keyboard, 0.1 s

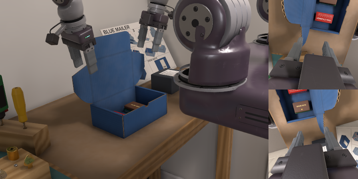R 40 219 1049, -27 96 -10, -72 -13 68, 60. L -158 221 828, 8 96 28, 73 13 -67, 58. Base. Camera 1300, -2 35 94, 100 5 0

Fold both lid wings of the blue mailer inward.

R> a5 w4 L> a6 r1 w3
